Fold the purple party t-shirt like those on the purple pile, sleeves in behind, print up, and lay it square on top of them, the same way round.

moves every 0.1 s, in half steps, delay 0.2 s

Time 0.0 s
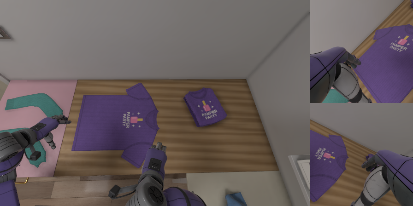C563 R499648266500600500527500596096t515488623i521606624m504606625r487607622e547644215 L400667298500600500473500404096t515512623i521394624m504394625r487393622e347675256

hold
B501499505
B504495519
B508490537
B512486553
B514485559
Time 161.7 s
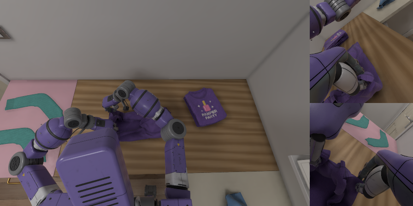C563 R445700342502600500400502498002t517541622i521558625m504558625r487553621e525670302 L446700308505600500400505494002t516459622i521441625m504443624r487447622e365682272

R545472504 L546472505499498502500
R548470504499500502500 L552470505500496503500
R552470505 L555468504
R556470505500500503500 L559468505500498503500e546474543
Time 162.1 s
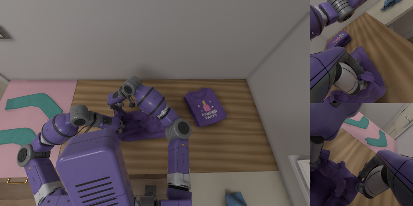C563 R455694343503600500400503497002t517541622i521558625m504558625r487553621e531668302 L456694309503600500400503492002t516459622i521441625m504443624r487447622e373679281

R559470505 L564472506500498503500e553470543
R562476507499500502500 L566478506500496503500
R560486508500500503500 L565488507500496503500
R560498508499500504500e541502489 L564496506500498503500
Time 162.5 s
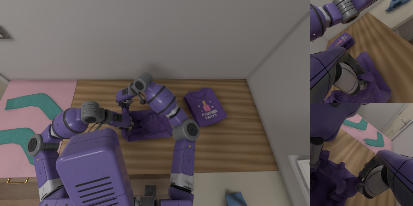C563 R467687344501600500400501497002t517541622i521558625m504558625r487553621e540666300 L469687310501600500400501490002t516459622i521441625m504443624r487447622e385674290

R561508509499500504500e545508484 L565506507499498504500
R561516509499500504500e543512483 L564516509499496504500
R558524509499500504500 L561522509499496504500
R554528509499500504500 L558526509501498506500
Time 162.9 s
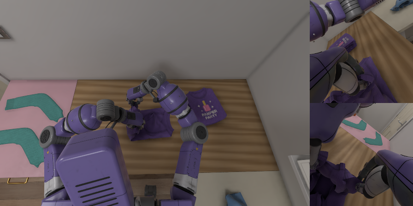C563 R480687346498600500400498497002t517541622i521558625m504558625r487553621e549668297 L483687312497600499401497488002t516459622i521441625m504443624r487447622e397671296

R550528508501500506500 L554528509501498506500
R545528507501500506500 L548528507500498503500
R538528506499500504500 L542528504500498503500
R531528506499500504500 L538528504499498504500
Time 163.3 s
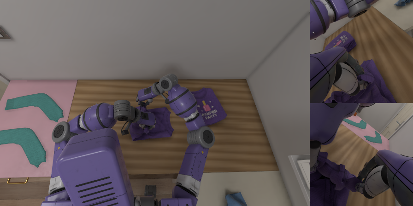C563 R491693347493600500400493497002t517542622i521558626m504558625r487553621e556673293 L495693314493600499401493486002t516459622i521441625m504443624r487447622e408672299

R529528505499500504500 L532528504499496504500
R528528504499500504500 L528530504
R522528504 L523528503500498503500
R518528503500500503500 L520526503499498504500
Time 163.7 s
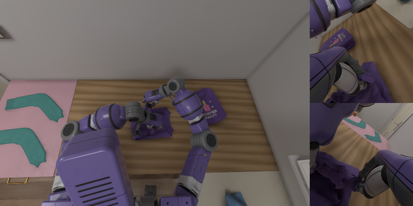C563 R498699348490599500401490497002t517542622i521558626m504558625r487553621e559677291 L503699315490599498402490484002t516459622i521441625m504443624r487447622e416674300

R516524502500500503500 L518524503500498503500
R514522501500500503500 L516522502500500503500
R509520502500500503500 L512520501500500503500
R506516502 L510516500
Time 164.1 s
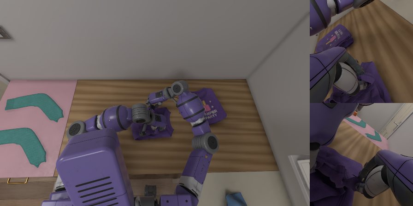C563 R502705349488599500401488497002t517542622i521558626m504558625r487553621e561680289 L507705315488599498402487483002t516459622i521441625m504443624r487447622e420675300

R504510501499502502500 L504508501500498500500
hold
R500500500500500500500 L500500500
hold
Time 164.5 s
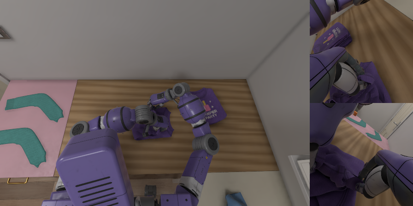C563 R503708349486599499401486498002t517542622i521558626m504558625r487553621e562681288 L509708315487599497403486482002t516459622i521441625m504443624r487447622e421676300

hold
R504504501500500503500 L503504500500500503500
R509508502500500507500 L507508500499500504500
R514512501500500510500 L512512501500498507500e519490502
R514516501500500513500 L514514501498498509500
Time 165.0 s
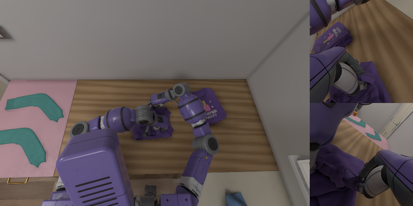C563 R504708349485599500401485498002t517542622i521558626m504558625r487553621e562682288 L509708315486599497403485482002t516459622i521441625m504443624r487447622e422676300

R517520501500500513500 L517516501498498509500
R519520502500500513500 L517518501498498509500
R517518501499500514500 L516516502498498509500
R517518501499500514500 L514514501498498509500
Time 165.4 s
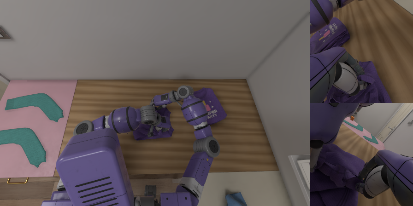C563 R507712349476597500403476498002t517542622i521559626m504558625r487553621e564686286 L512712316479598496404479481002t516459622i521441625m504443624r487447622e428675300

R514514501500500510500 L513512500500498507500e523488500
R510512500500500507500 L510510500499498504500e517488501
R504506501 Le507492500
L502502501500500500500
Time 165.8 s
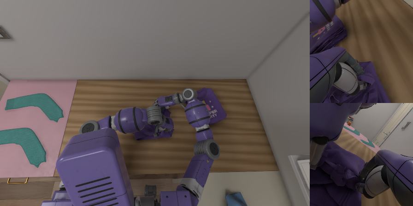C563 R510715350467594499406467498001t517542622i521559626m504558625r487553621e565689284 L515715316474596494406473480002t515459622i521441625m504443624r487447622e433673300

hold
hold
Rt500513495
Rt500508497i499492497m500498499r500502500 Lt501492497i499508497m500502499r500498500
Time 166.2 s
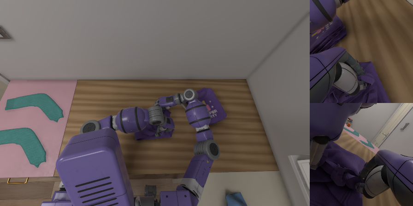C563 R510716350466594499406466498002t517542622i521559626m504558625r487553621e565689284 L515715316473596494406473480002t515459622i521441625m504443624r487447622e433673300

Rt499497501i500499499m500502500r500507500 Lt500502500i499501499m500497500r500493500
Rt499490502i500504500m500505501r500509500 Lt500510502i500496500m500494501r501492499
Rt499489502i500505500m500505500r500508500 Lt500510502i500495501m500494501r500492500
Rt499490501 Lt500510502i500495501r500495500
Rt499496500i500502500m500501500 Lt500504500i500498500
Rt500499500 Lt500501500
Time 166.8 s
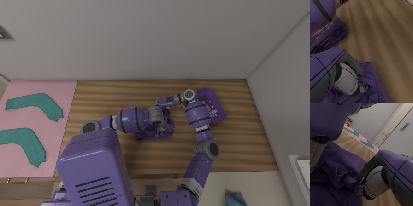C563 R510716350466594499406466498015t515532624i521562625m504563625r487562621e565689284 L515715316473596494406473480016t515468624i521437625m504437625r487438622e433673300

Rt500498500i500502500m500502500r500503500 Lt500501500i500499500m500498500r500498500
R506496499t500494500i500506500m500507500r500507500 L506496499t500506500i500494500m500493500r500493500
R508492499i500506500 L510490500e507482500
R508490499m500504500 L513482500501498498500e506466502
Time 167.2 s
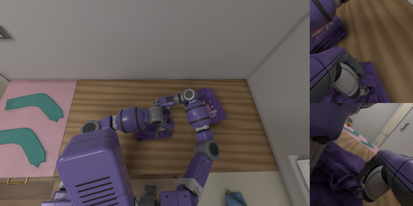C563 R511715350466594499406466498023t515528624i521565625m504566625r487566621e565689284 L515715316473596494406473480023t515472625i521435625m504434625r487434622e434673300

R506492499500500497500 L513476500501498496500e499460502
R504490501 L512468497500496493500e494460501
R506488499500500497500 L511462499502494491500e494458501
R507484498501500496500e507484500 L505462496505492491500e487458500
